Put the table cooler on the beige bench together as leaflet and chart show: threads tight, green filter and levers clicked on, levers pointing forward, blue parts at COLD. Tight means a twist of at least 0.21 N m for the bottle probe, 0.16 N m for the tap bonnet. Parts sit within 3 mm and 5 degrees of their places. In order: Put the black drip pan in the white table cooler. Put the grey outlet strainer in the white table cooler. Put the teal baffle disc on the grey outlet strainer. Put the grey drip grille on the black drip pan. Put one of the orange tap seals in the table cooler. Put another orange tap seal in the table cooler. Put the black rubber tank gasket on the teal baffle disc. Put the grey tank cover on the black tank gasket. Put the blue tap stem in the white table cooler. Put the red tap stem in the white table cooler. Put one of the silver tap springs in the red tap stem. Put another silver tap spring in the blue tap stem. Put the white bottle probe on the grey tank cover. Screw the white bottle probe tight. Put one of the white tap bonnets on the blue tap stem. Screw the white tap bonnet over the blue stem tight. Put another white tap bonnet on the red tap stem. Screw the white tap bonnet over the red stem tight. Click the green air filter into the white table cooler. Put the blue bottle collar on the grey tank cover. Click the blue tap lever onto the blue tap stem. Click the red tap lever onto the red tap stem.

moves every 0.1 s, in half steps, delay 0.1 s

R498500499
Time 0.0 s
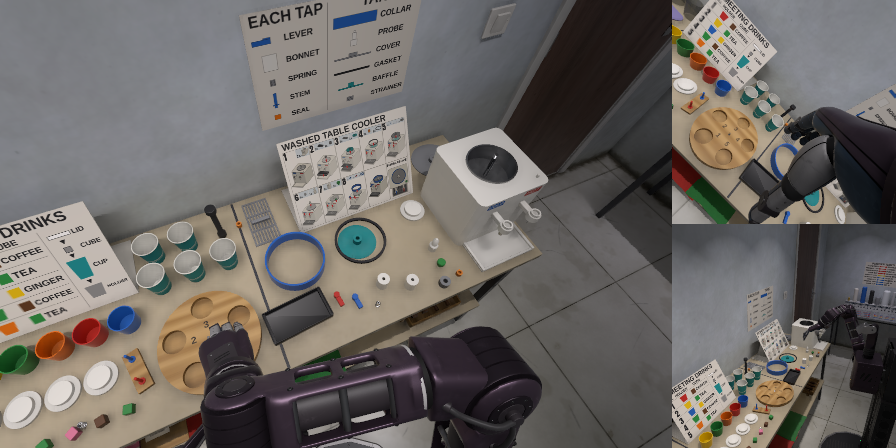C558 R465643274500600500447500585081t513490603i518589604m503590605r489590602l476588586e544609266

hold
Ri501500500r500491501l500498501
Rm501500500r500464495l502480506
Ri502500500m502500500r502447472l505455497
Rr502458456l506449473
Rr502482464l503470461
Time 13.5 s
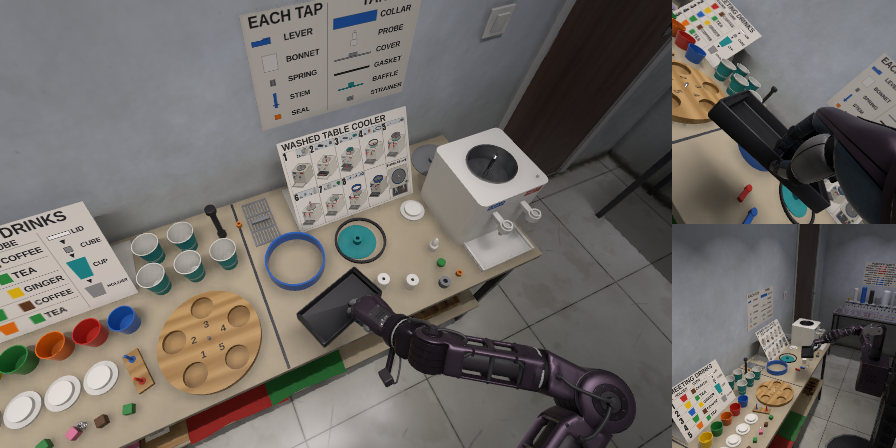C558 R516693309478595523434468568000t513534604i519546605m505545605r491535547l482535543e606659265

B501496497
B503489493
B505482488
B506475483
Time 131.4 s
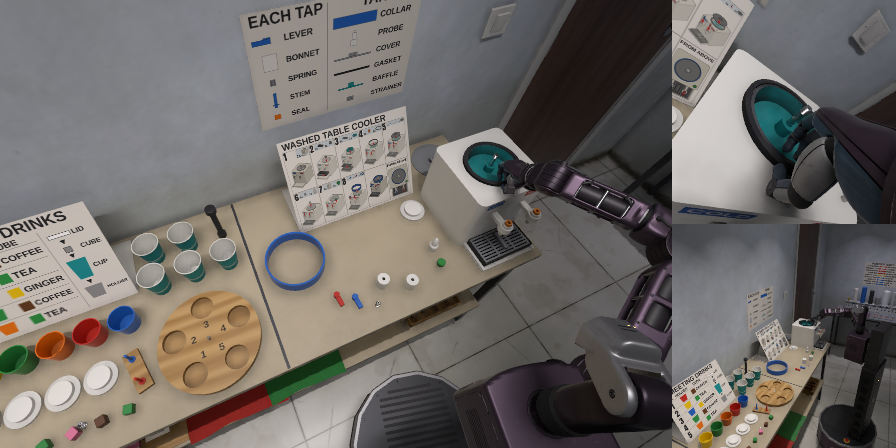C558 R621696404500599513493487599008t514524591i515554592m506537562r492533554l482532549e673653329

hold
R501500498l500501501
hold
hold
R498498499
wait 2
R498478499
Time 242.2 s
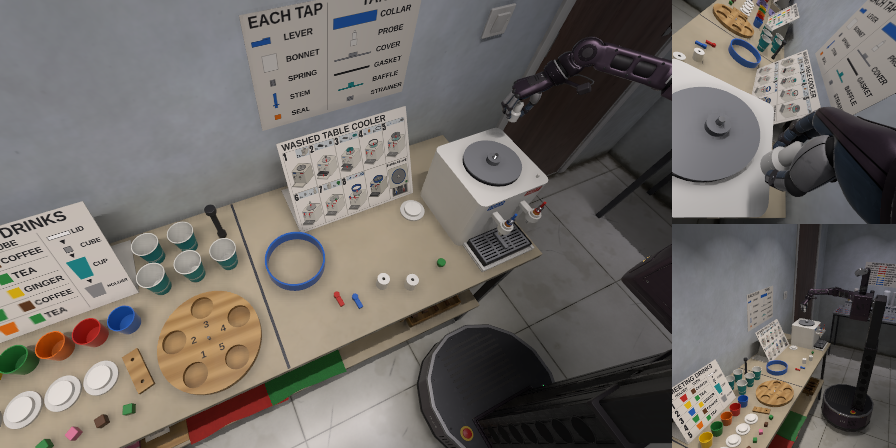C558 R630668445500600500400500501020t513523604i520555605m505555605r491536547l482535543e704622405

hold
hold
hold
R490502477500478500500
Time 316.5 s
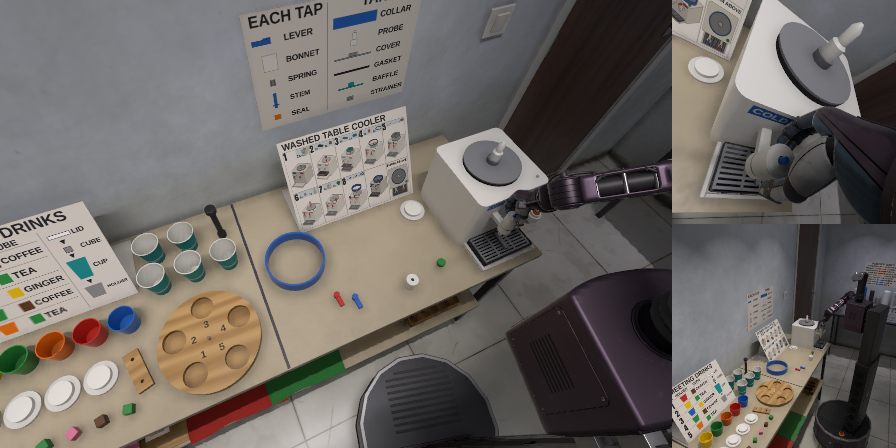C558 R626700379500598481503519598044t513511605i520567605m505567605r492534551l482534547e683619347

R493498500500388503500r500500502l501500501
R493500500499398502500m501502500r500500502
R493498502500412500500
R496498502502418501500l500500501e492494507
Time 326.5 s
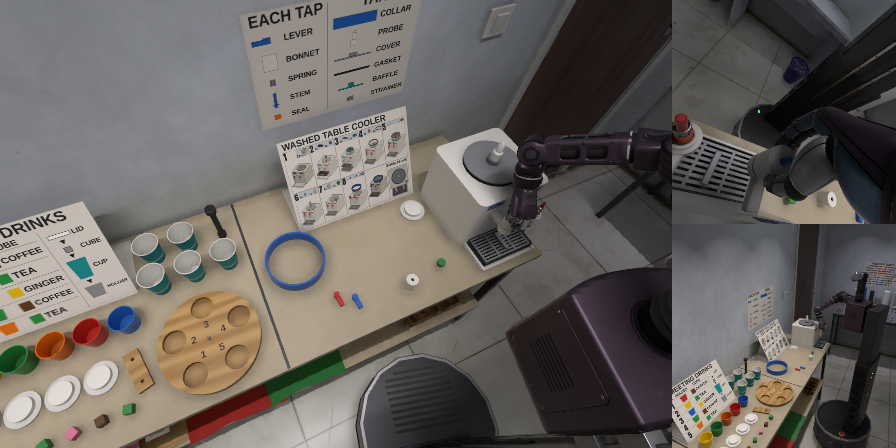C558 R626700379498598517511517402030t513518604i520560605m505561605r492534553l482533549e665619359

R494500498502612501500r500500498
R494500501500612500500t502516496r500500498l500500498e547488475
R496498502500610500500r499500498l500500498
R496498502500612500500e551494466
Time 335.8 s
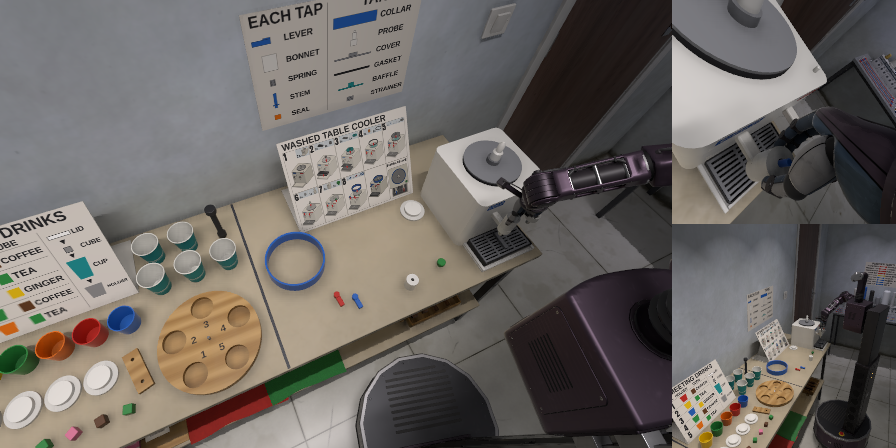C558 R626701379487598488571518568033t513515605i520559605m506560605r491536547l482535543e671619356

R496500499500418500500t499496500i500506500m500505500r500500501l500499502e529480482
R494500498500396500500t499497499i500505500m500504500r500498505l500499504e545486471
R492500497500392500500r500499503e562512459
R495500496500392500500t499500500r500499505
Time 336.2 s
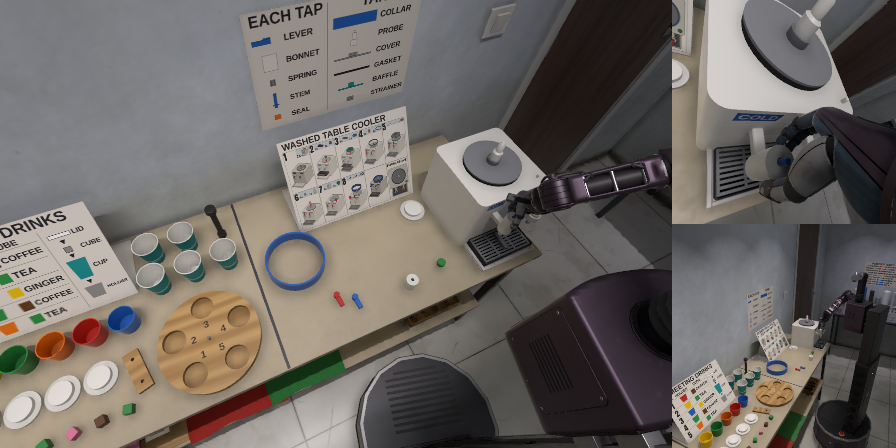C558 R626701379496598483524518595043t513511604i520566605m506566605r491535550l482534546e677617352

R497500498502390501500t500501500r500499504l500500501
R497498498503392502500l500500501
R494498501505396504500m500502500l501500501
R492498501504404505500m500504500r500500501l501500501e529520475
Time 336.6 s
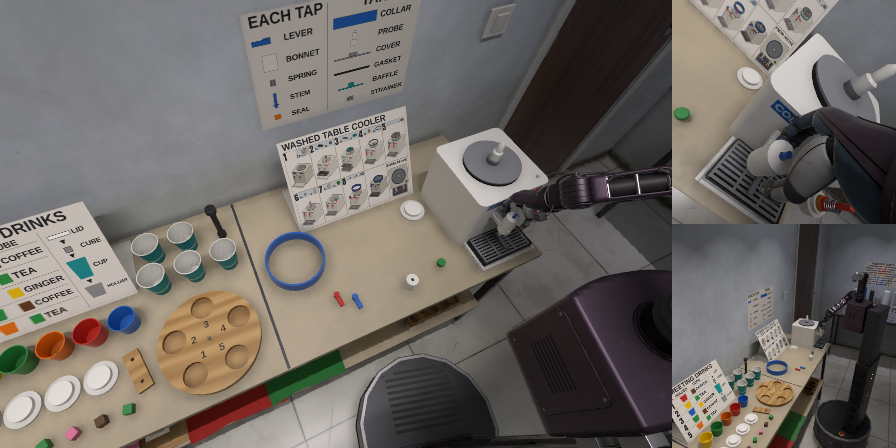C558 R626701378509599486452517586042t513511604i520567605m505564605r491534554l481534548e686617345

R492498501505414506500i499500500l500500501e524526478
R496498499504422508500m501505500l500500501
R497500500504426508500m500502500l500500501e499500504
R497500500502430507500m500499500
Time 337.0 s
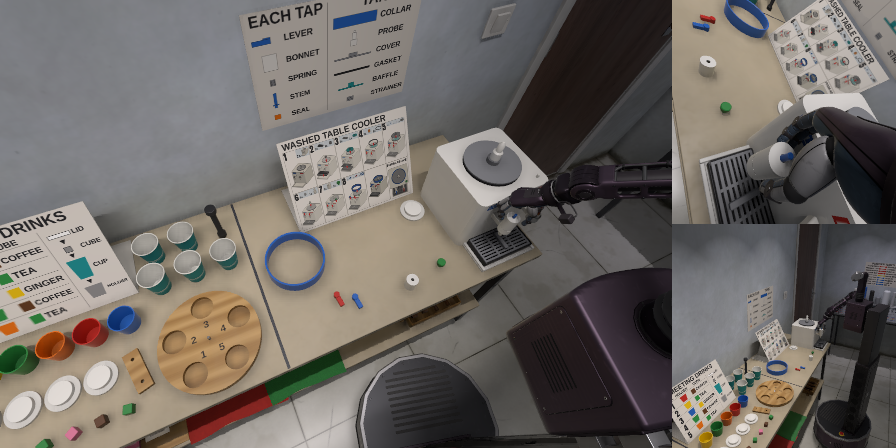C558 R626701379511599495411512544044t513512604i520567605m505568605r491534555l482533549e689618342

R500500497502430507500
R501498496501416508500
R500500497499402512500
R497500498496392512500e459530534
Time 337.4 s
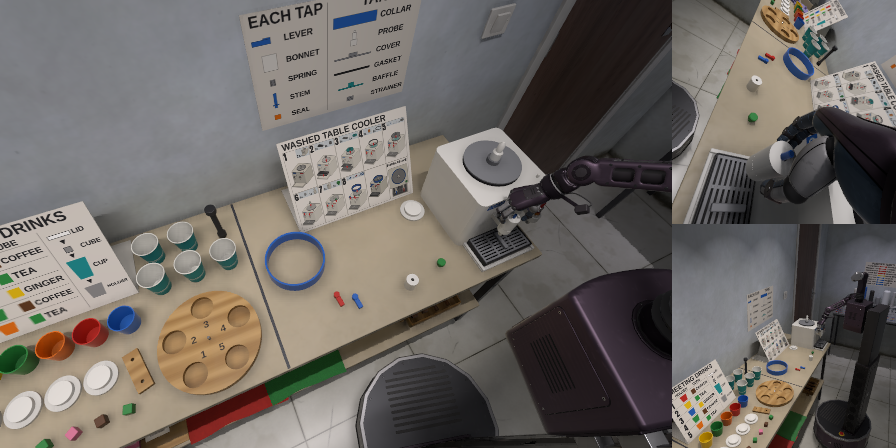C558 R626701379507600500401507492043t513512604i519567605m505567605r491534555l482533549e688623343

R496500499497392510500
R496498499498406506500
R497500498499424502500
R500500497500454500500
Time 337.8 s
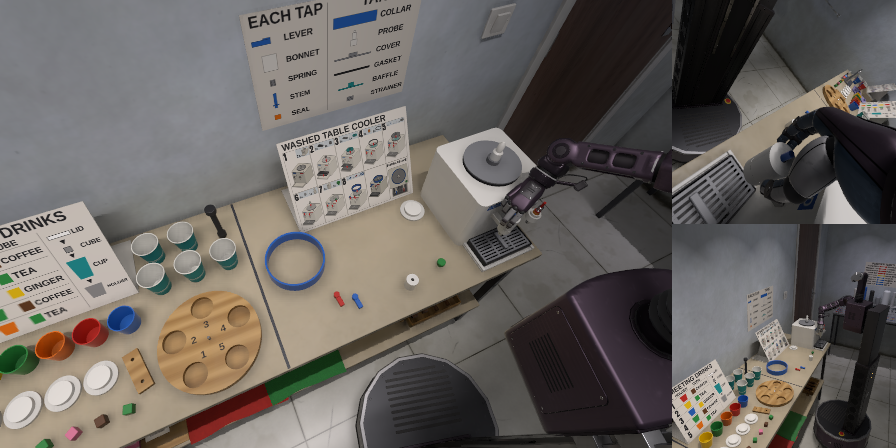C558 R625701379499600500429500430043t513512604i519567605m505567605r491534555l482533549e678629351

hold
hold
hold
hold
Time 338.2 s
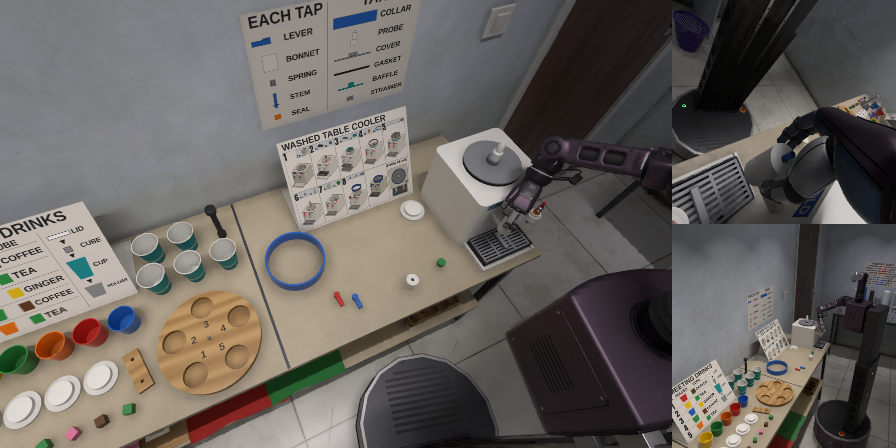C558 R626701379499600500439499421043t513512604i519567605m505567605r491534555l482533549e674630353

R498498499501500498500t500505500i501495500m500495500l501499501
hold
Rt500505500i500495500m500495500
Rt500504500i500495500m500495500
Rt500504500i500498500m501500500
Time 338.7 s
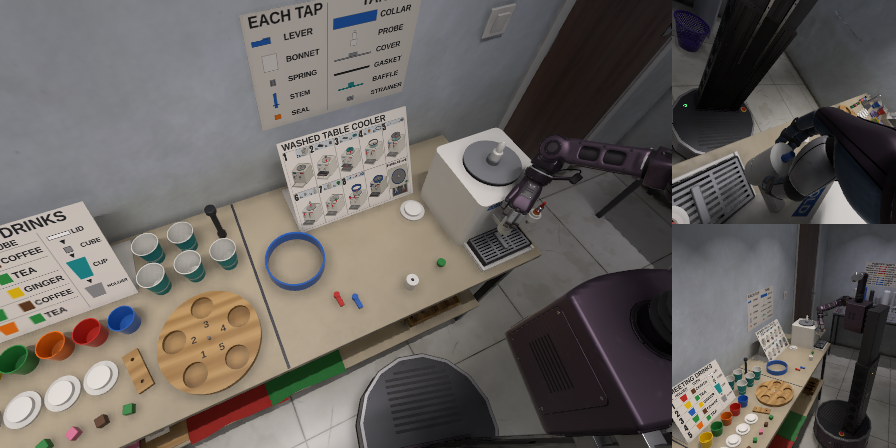C558 R626701379500600500439500421034t513516604i520563605m505563605r491534555l482533550e674629353

R498500499t500501500i500501500m500501500
Rt500507499i499496499m500495499r500500499l500500499
R498500499500506500500t501515496i499490498m499490497r500500497l500500498
R497500498500536500500t502521494i499487497m499487496l501500498e524492485
R498500499500568500500l501500498
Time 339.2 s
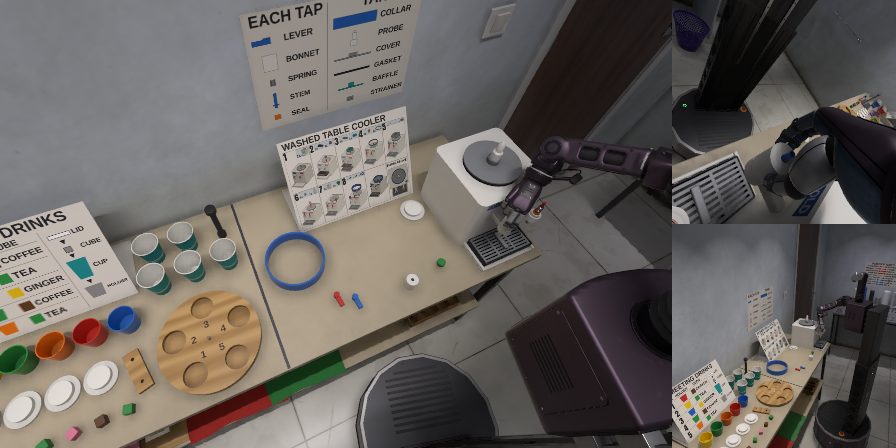C558 R626701379500600500438500421030t513519604i520561605m505561605r491534554l482533549e675629353

R500498497500586500500t502521494i498488497r500500498l501500498
R500498497500590500500r500500498e554490456
R498500499500592500500r500500498l500500498
R500500500500588500500
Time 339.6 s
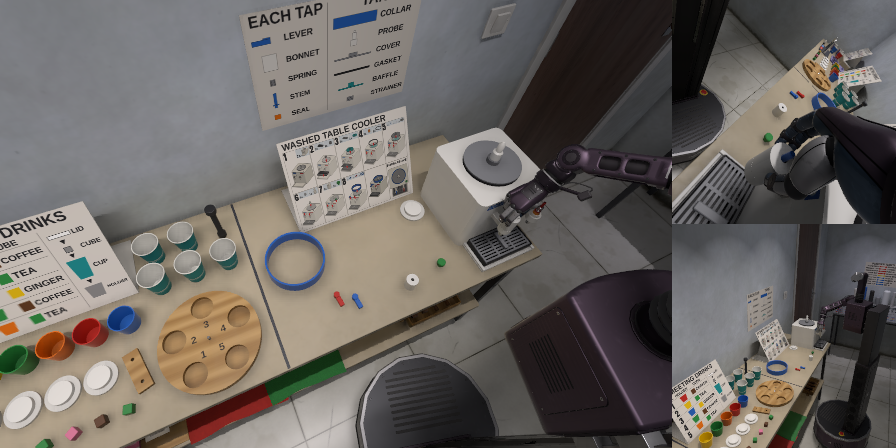C558 R626701379501600500407501464029t512519604i520561605m504560605r492534552l483533547e684627346

R500500500502578501500r500500498l500500498e533476470
R499500502502564501500
R500500503500558500500e515488484
R499500504500556500500t508521494m500487496r500501498l500501499e517498481
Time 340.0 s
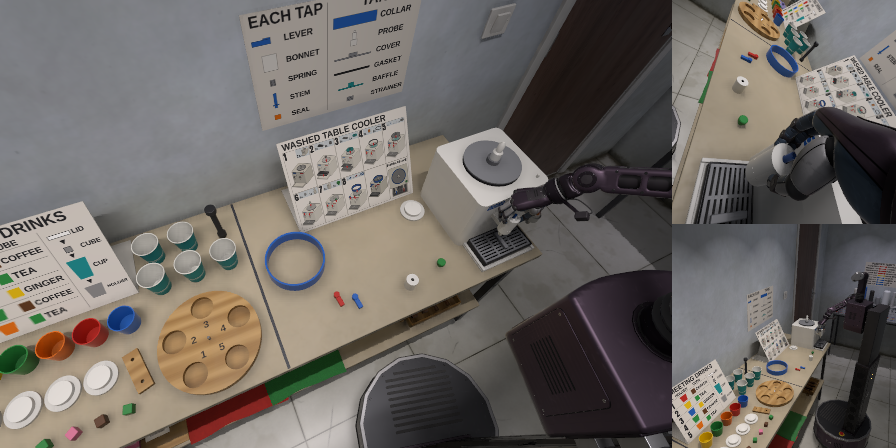C558 R626701378500600500402500518028t509520604i521559605m505561605r492533549l482533545e691623340

R502500504500556500500
R502498504500552500500
R501498506501534498500t511521494r500501499l500501499
R501500506501516498500
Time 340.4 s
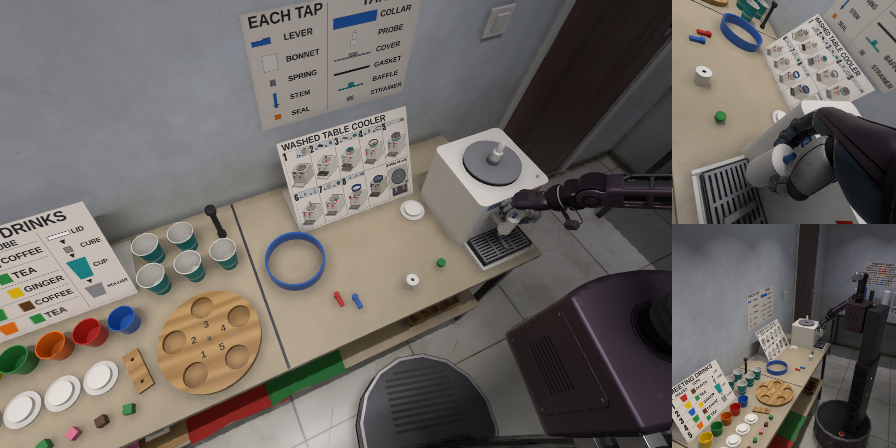C558 R625701378500600499415500552028t507520604i521558605m507562606r492534548l482534544e693623337

Rt514522494m498486495r500501499
hold
R502498504501502498500t515522493i497491498r500501500l500501500
R502500504501510498500
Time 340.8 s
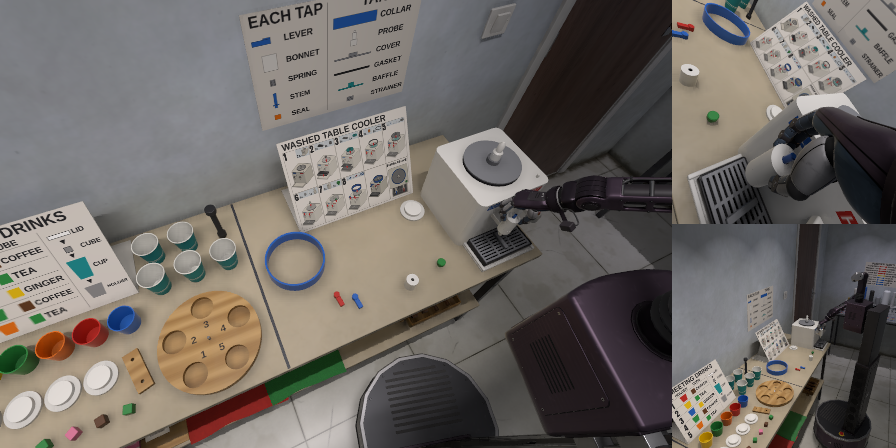C558 R625701378500600499418500557027t507520604i521558605m506561605r492535547l482535543e694624336

R502500504501526498500
R502498504501530498500
Rt515522493i496490498
R502500504
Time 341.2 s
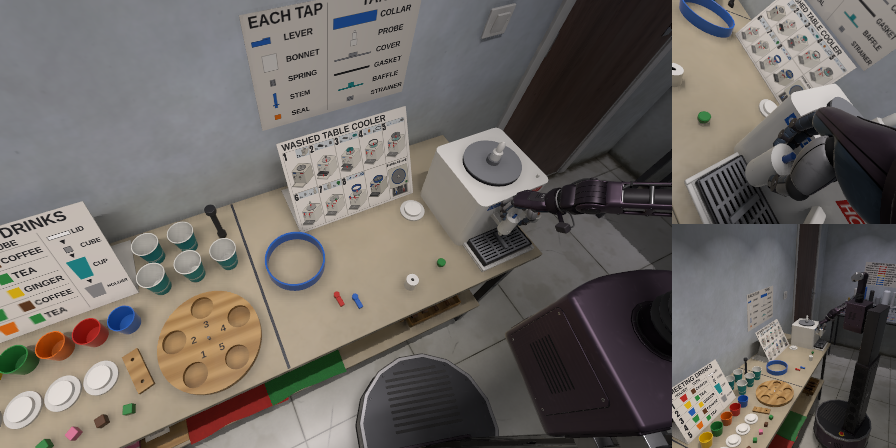C558 R625701378500600500426500567028t508520604i522559605m506561605r492536547l481535543e695627335

hold
Ri498488496
Rt510517495i498490497m499491497
Rt503506499i499497499m500497499
Rt500499500i500501500m500501500
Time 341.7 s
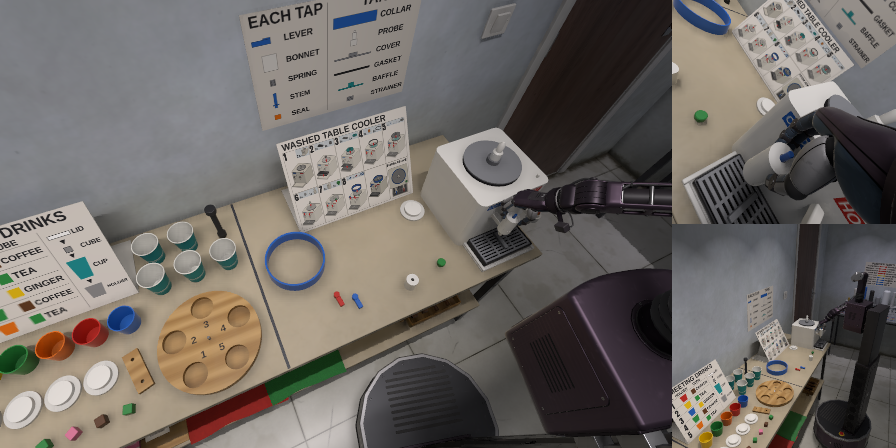C558 R626701379500600500427500568029t511519604i520560605m506560605r492536547l481535543e695627335

Rt500497500i500503500m500503500
Rt501495500i500505500m500505500
Rt502489500i499510500m500511500r500500501l501498502
Rt502492500i500507500m500507500r500498505l501497503
Rt501496500i500503500m499503500r500499504l500499503
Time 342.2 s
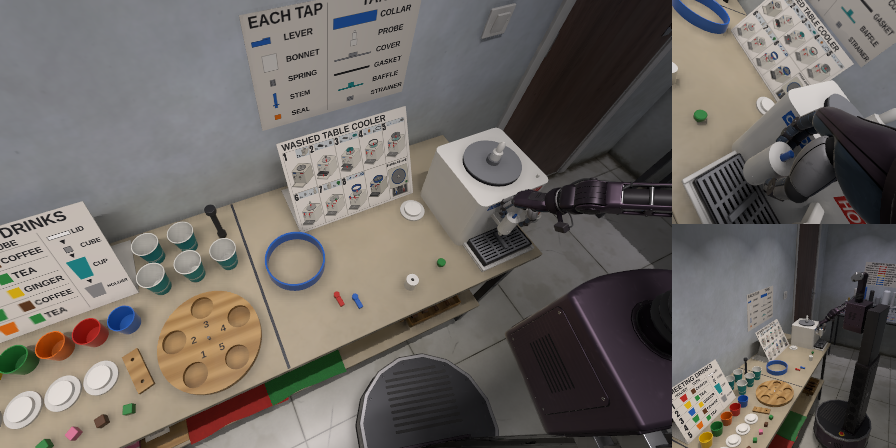C558 R626701379500600500427500569041t511513604i520567605m506567605r492536547l482535543e695627335

Rt501500500l500500502
Rr500500502l500500502
hold
Rr500500502
Rl500500501
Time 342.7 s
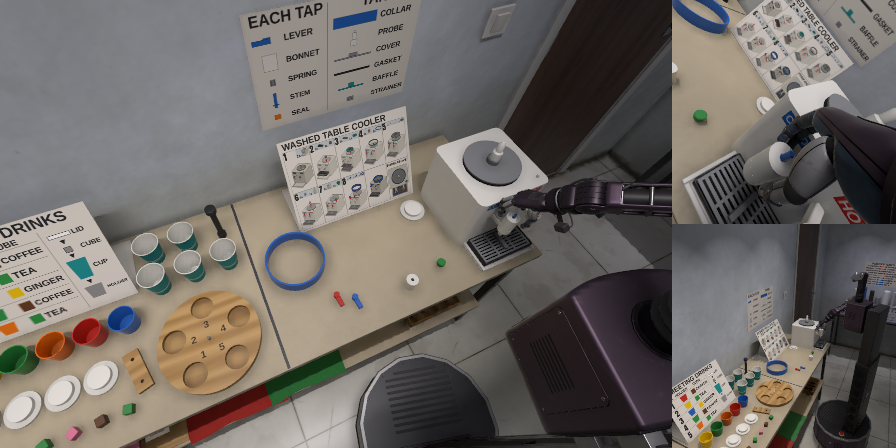C558 R626701379500600500427500569048t513509604i520570605m505570605r492535553l482533547e695627335

Rr500500502l500500501
R498486499t500498500i500502500m500502500l500500501
R498464499l500500501
R497434498r500499501l501500502
R497406498500498500500
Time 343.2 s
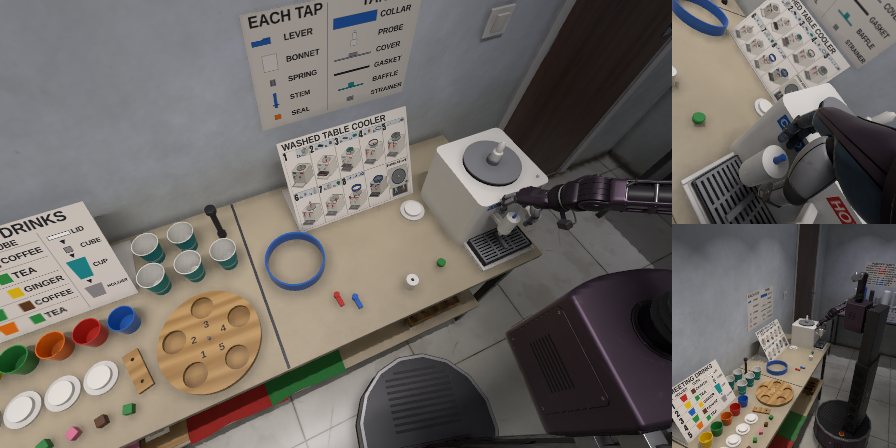C558 R626697379500600500427500569051t512508604i520571605m505572605r492534555l482533549e695626334

R483404489500492500500
R454426478500486500500
R424472467498482499500e472488539
R405526460498482499500
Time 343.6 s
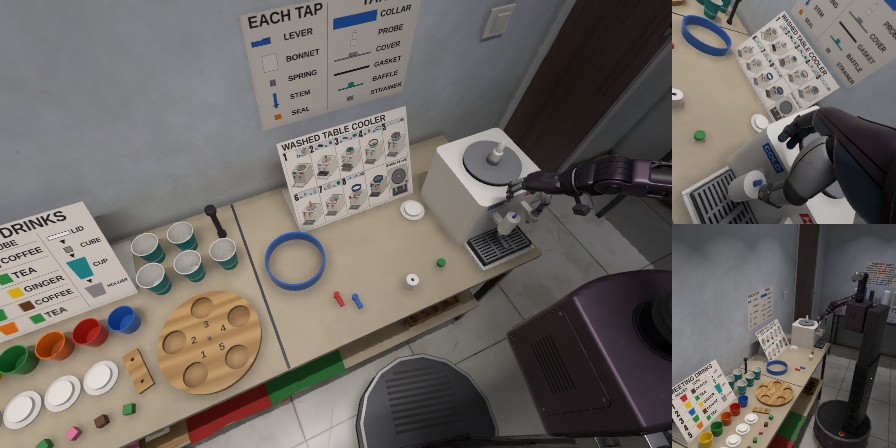C558 R620680376500600500423500564052t512507604i520572605m505572605r492534556l482533550e697619332

R396566455500482500500
R397580454500484500500
R400584454500484500500e421566561
R400584454500484503500e414574550
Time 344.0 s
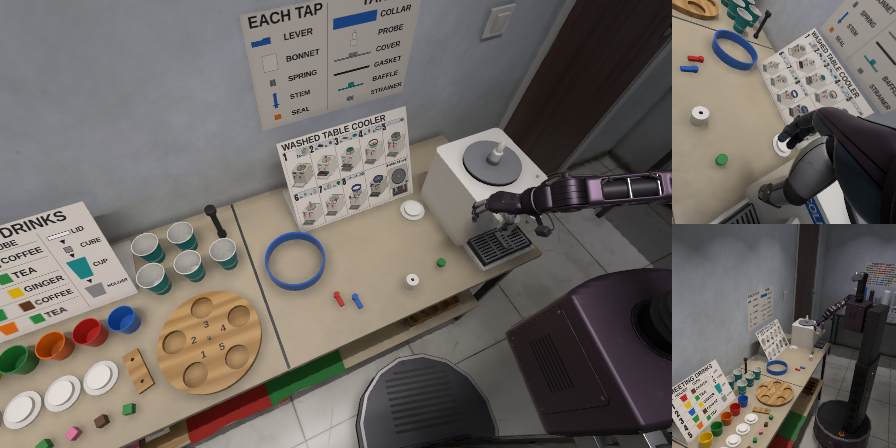C558 R600693368501600500416501554052t512507604i520572605m505572605r492534556l482533550e684626346

R400584454500484503500e412578539
R400584454500486500500e408582528
R401584455500486500500e404582517
R400584454502484501500e401580508
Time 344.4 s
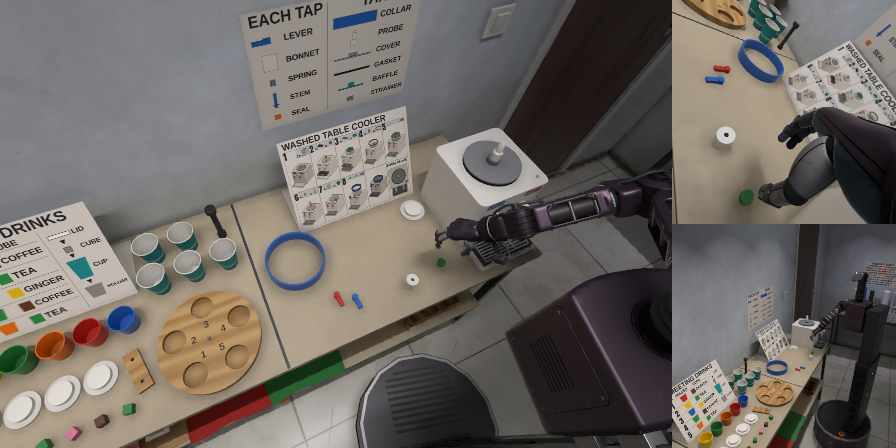C558 R580710358501600499410501545052t512507604i520572605m505572605r492534556l482533550e666641355

R415582460502486501500e414570497
R439580471502490501500e434562487
R468562483
R488534493
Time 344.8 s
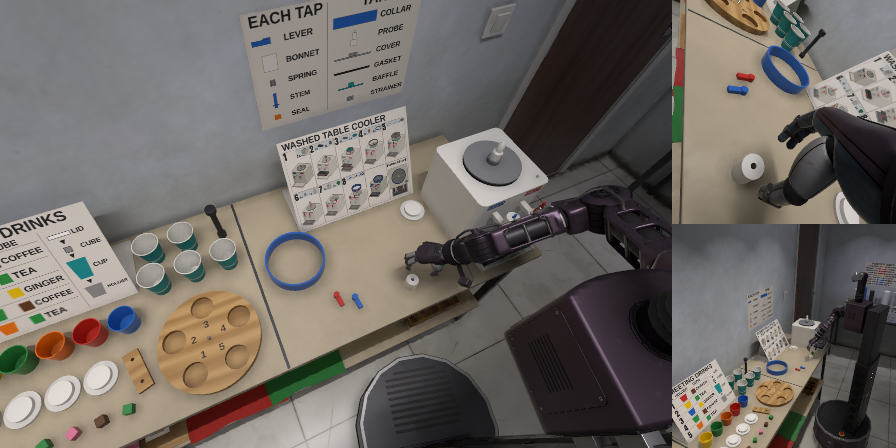C558 R565725352500600499407500537052t512507604i520572605m505572605r492534556l482533550e648655355

hold
hold
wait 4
R500500500
hold
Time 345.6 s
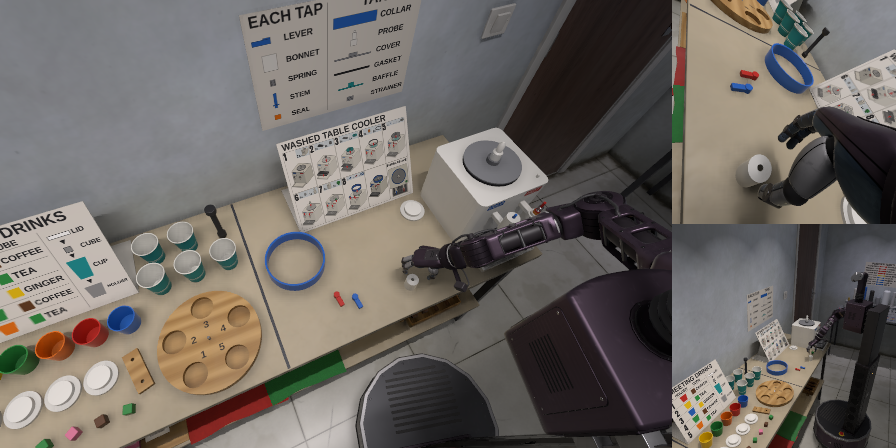C558 R563729351500600500407500537052t512507604i520572605m505572605r492534556l482533550e646659354

hold
hold
R493524500501498498500
R489546502
R492558501
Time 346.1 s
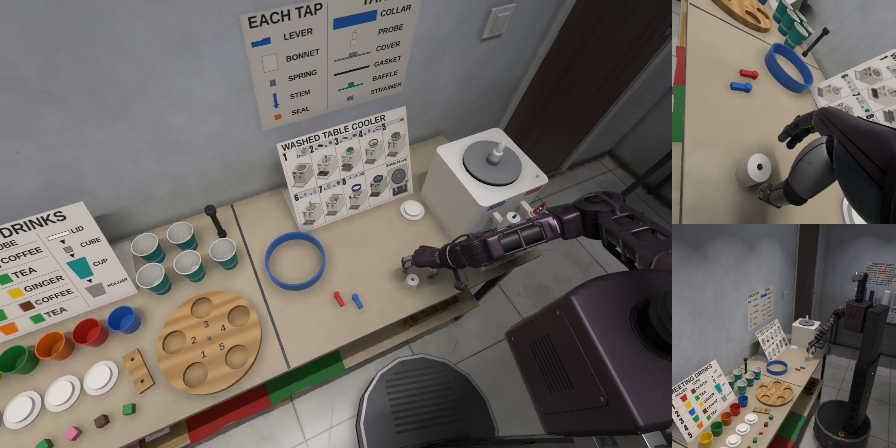C558 R564729351500600500407500537052t512507604i520572605m505572605r492534556l482533550e646659353

R494552501500500500500
R498540499
R498526499
R498512499
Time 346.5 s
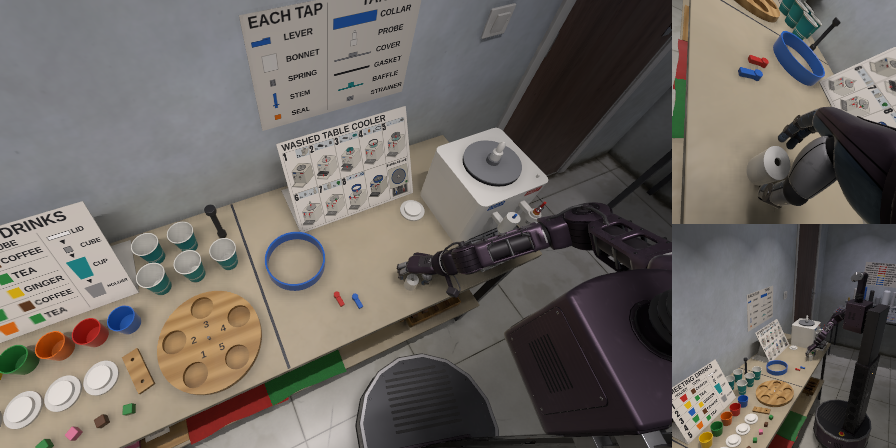C558 R562741352501600500407501536052t512507604i520572605m505572605r492534556l482533550e643665350

R498504499
hold
hold
Rt500506500i500495500m500495500
hold
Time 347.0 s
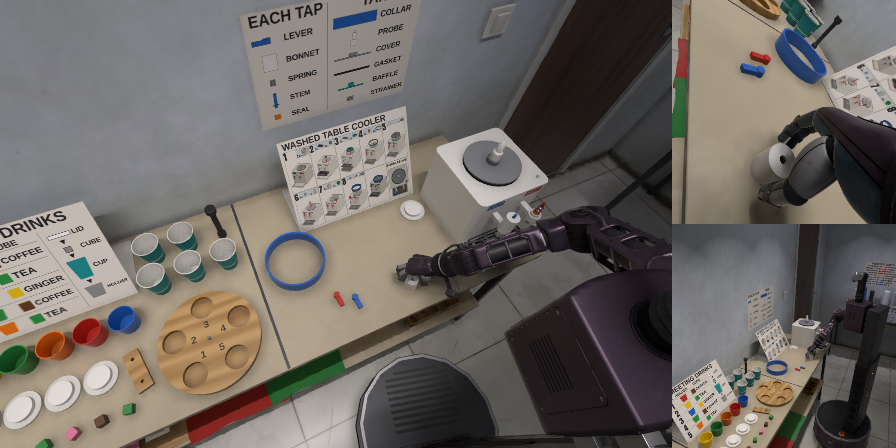C558 R562743352500600500407500536052t512507604i520572605m505572605r492534556l482533550e643666349

Ri500495500m500495500
Rt500504500i500495500m500495500
Rt500504500i500495500m500495500
Rt500504500i500495500m500495500
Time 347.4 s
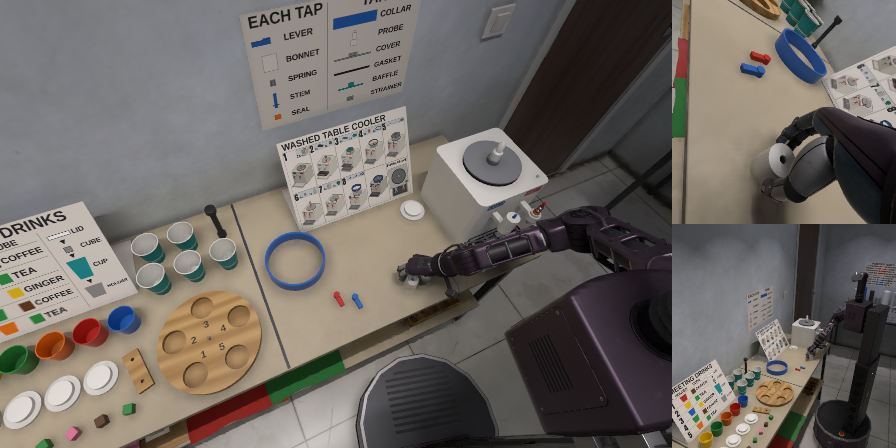C558 R562743352500600500407500536038t513514604i520565605m505565605r492534556l482533550e643666349

Rt500504500i500495500m500495500
Rt500504500i500495500m500495500
Rt500499500i500499500m500495500
Rt500504499i499497499m500499499
Rt501513497i499494498m500496498r500500498l500500498
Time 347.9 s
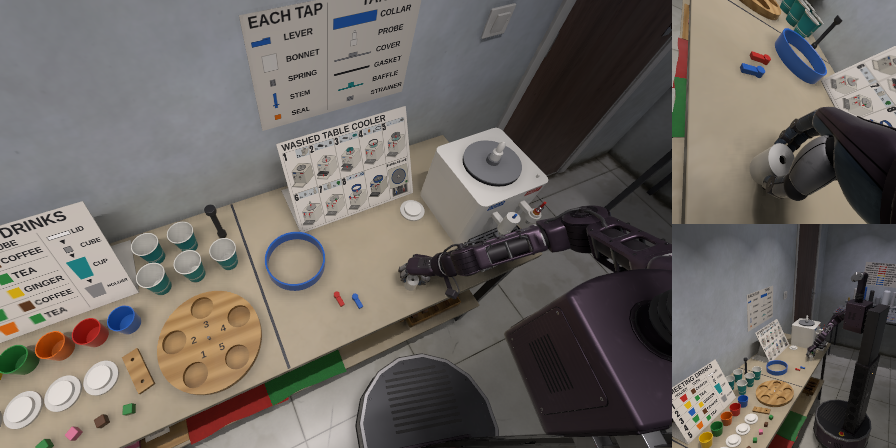C558 R562743352500600500407500536031t512516605i520560606m505559606r492534556l482533550e643666349

Rt502522495i499491498m500493497
Rt502522495i499490498m500492497r500500497l500500498
Ri499489498m500491497l500500498
Ri499488497m500490497r500500498
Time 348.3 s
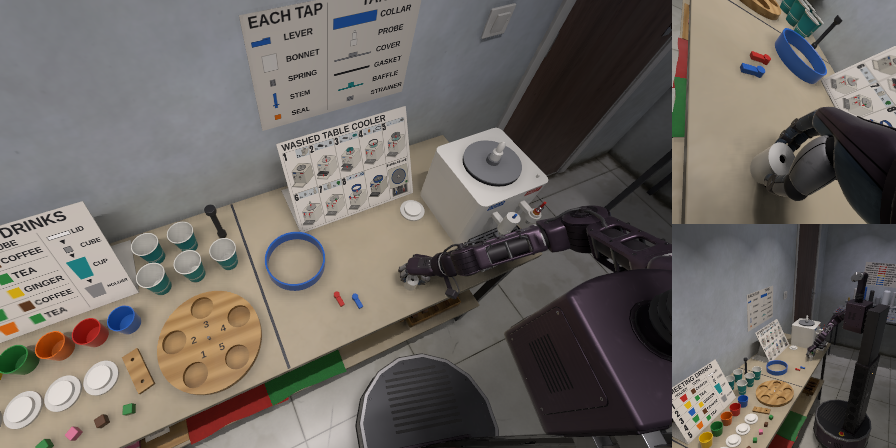C558 R562743352500600500407500536028t513519604i520560605m505559605r492533553l482533548e643666349

Rr500500498l501500498
Rr500500498
R498498499
R498488499r500500498l500500498
R498474499
